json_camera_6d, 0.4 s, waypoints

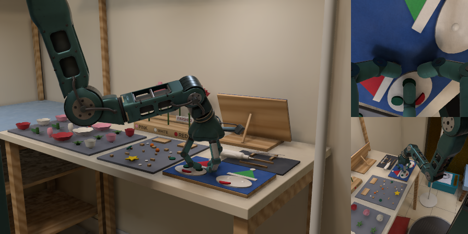R 86 149 1048, 2 98 21, -63 17 -76, 26, tips 0 -22 137, 18 11 137, -18 10 136. Base. Camera 387, -2 -98 -21
{"arm": {"position": [0.086, 0.149, 1.048], "rotation": [0.775, 0.120, -0.621, -0.632, 0.173, -0.755], "gripper": 0.026, "thumb": [0.000, -0.022, 0.137], "index": [0.018, 0.011, 0.137], "middle": [-0.018, 0.010, 0.136]}, "base": [0.000, 0.000, 0.000]}

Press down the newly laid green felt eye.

{"arm": {"position": [0.084, 0.125, 1.046], "rotation": [0.777, 0.118, -0.618, -0.629, 0.173, -0.758], "gripper": 0.027, "thumb": [0.000, -0.022, 0.137], "index": [0.019, 0.010, 0.137], "middle": [-0.019, 0.011, 0.137]}, "base": [0.000, 0.000, 0.000]}
